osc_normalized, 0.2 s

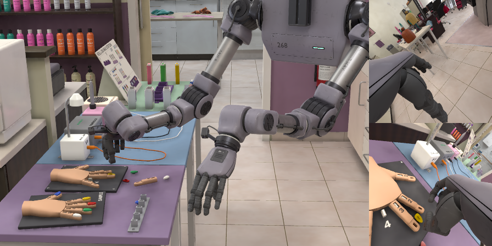R 439 -519 56, -1 -2 -100, -64 -77 2, 9, tips 15 29 109, 22 63 110, 5 43 74, -11 40 66, -27 38 59. L 675 18 139, 14 -4 -99, -99 -11 -14, 96, tips 15 12 123, 26 -105 124, 5 -106 125, -16 -106 122, -40 -102 103. Base. Camera 1730 704 739, -78 -55 -30, -57 82 -2

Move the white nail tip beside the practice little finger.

[0.014, 0.006, 0.004, -0.002, 0.000, 0.258, 0.81, 0.000, 0.000, 0.000, 0.000, 0.000, 0.000, 0.000, 0.000, 0.000, 0.000, 0.000, 0.000, 0.000, 0.000, 0.000, 0.000, 0.000, 0.000, 0.000, 0.000, 0.000, -1.00, 0.000, 0.000, 0.000, 0.000, 0.000, 0.000, 0.000, 0.000, 0.000, 0.000, 0.000, 0.000, 0.000, 0.000, 0.000, 0.000, 0.000, 0.000]
